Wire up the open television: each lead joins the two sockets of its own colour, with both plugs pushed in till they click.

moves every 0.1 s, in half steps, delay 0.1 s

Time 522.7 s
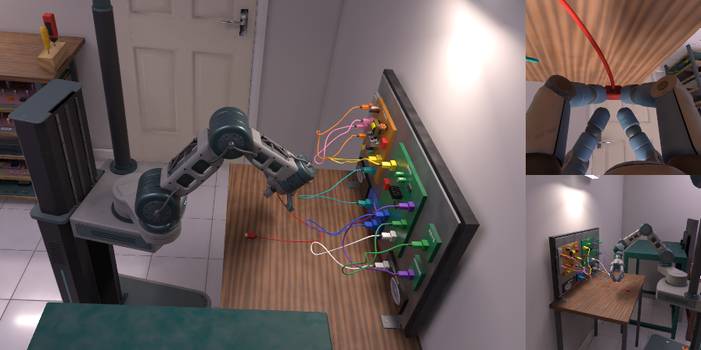C538 R533727534487574566421452538024t500477655i522500655m500520657r480500657e494641470

R535450496499556499500
R537452492499556499500
R540454489500556500500
R541456485500556500500
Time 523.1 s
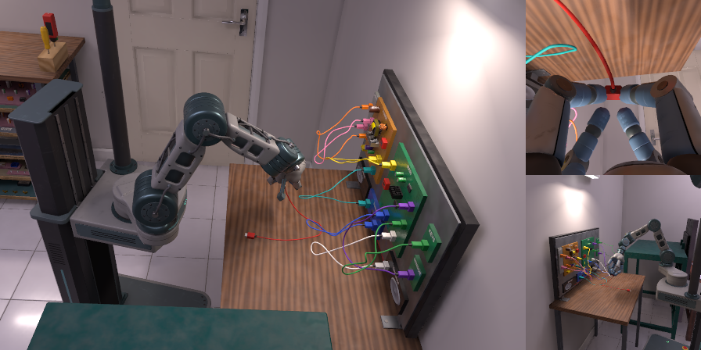C538 R540717533512574566440452564024t500477655i522500655m500520657r480500657e480632469

R544458482501554499500
R545462477501554499500
R547464473501556499500
R548466469501556496500
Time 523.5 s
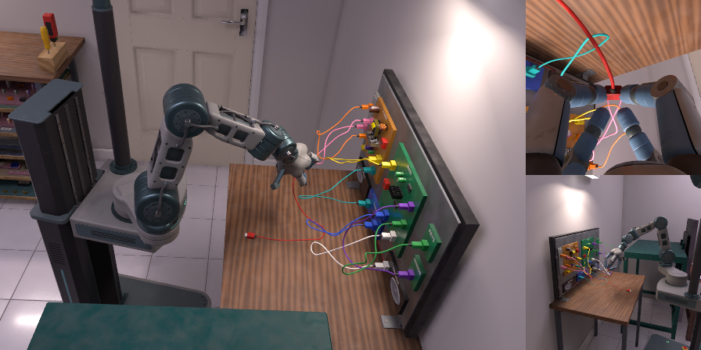C538 R552708528540573555474451583024t500477655i522500655m500520657r480500657e469628469

R550468465503556494500
R554470463503556494500
R555474459501556493500
R557476455501556493500
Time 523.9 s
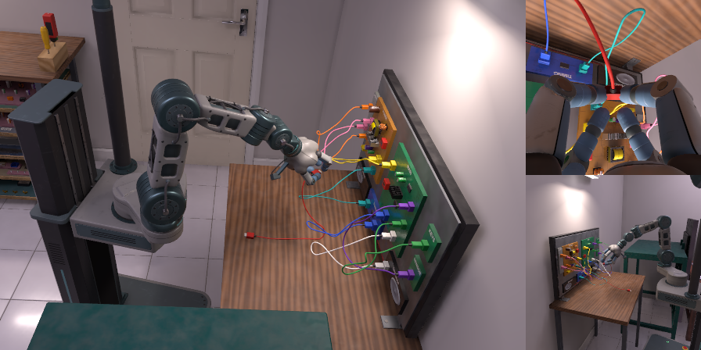C538 R562701521559571539503450586024t500477655i522500655m500520657r480500657e463626470

R558478451501554490500
R561482453501552490500
R562486458500548492500e541510530
R565494469500536494500
